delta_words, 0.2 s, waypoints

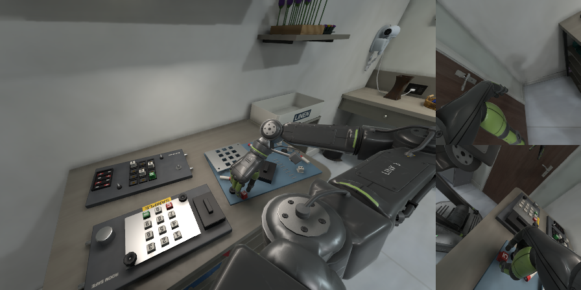R 88 441 351, 0 100 0, -84 0 -55, 13, tips 15 27 124, 15 66 126, 6 43 74, -10 41 66, -21 39 60. L -555 250 -236, 0 100 0, 81 0 -58, 96, tips 15 12 123, 21 -106 124, 4 -106 125, -13 -107 122, -28 -104 102. Base. Head -54 35. Camera 477, 0 58 82, 100 0 0

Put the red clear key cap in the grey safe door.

R right 1 down 4 near 1t500500500i500500500m500500500l500500499 L right 0 tipaway 0 B500500500
